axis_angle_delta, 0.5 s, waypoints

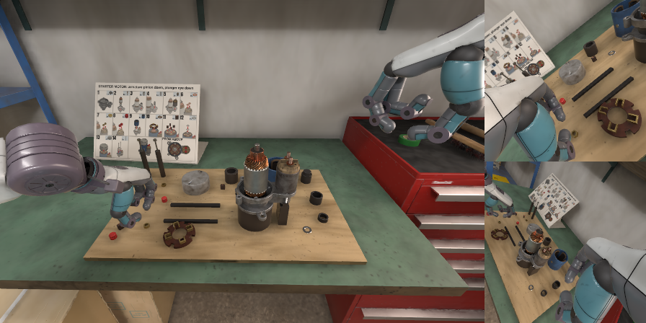R 570 -239 297, 0 0 -100, 84 54 0, 7, tips 24 39 134, 26 78 136, 9 54 93. L 633 257 53, 0 0 -100, -99 15 0, 7, tips 24 -39 134, 26 -78 135, 9 -54 92. Base. Camera 257 2 435, 86 2 -52, 2 -100 0

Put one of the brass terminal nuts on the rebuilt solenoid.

right position: 0.0 0.0 0.0; thumb: 0.0 0.0 0.0; index: 0.0 0.0 0.0; middle: 0.0 0.0 0.0
left position: 0.0 -0.1 -3.8; rotation: 0.60 -0.44 0.67 0.8; gripper: 1.1; thumb: 0.0 0.3 0.0; index: 0.0 -0.3 0.0; middle: 0.0 0.0 0.0
base: 0.0 0.0 0.0
